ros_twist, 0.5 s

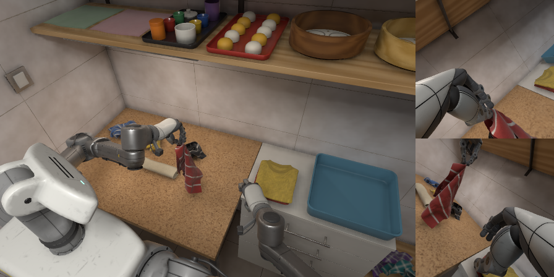R 509 -242 962, 40 27 -88, 72 49 48, 45, tips 14 20 134, 25 81 135, 7 81 136, -11 43 71. L 570 49 1113, 38 -10 -92, -89 23 -39, 0, tips 17 -40 135, 26 -54 135, 7 -54 136, -11 -46 60. Base. Camera -28 -374 1806, 64 33 -69, 41 -91 -5

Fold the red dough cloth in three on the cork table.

right_twist: {linear: {x: 0.000, y: 0.000, z: 0.000}, angular: {x: 0.00, y: 0.00, z: 0.00}}
right_gripper: {position: 0.044}
right_thumb: {thumb_x: 0.000, thumb_y: 0.000, thumb_z: 0.000}
right_index: {index_x: 0.000, index_y: 0.000, index_z: 0.000}
right_middle: {middle_x: 0.000, middle_y: 0.000, middle_z: 0.000}
right_ring: {ring_x: 0.000, ring_y: 0.000, ring_z: 0.000}
left_twist: {linear: {x: 0.000, y: 0.000, z: 0.000}, angular: {x: 0.00, y: 0.00, z: 0.00}}
left_gripper: {position: 0.000}
left_thumb: {thumb_x: 0.000, thumb_y: 0.000, thumb_z: 0.000}
left_index: {index_x: 0.000, index_y: 0.000, index_z: 0.000}
left_middle: {middle_x: 0.000, middle_y: 0.000, middle_z: 0.000}
left_ring: {ring_x: 0.000, ring_y: 0.000, ring_z: 0.000}
cmd_vel: {linear: {x: 0.000, y: 0.000}, angular: {z: 0.000}}
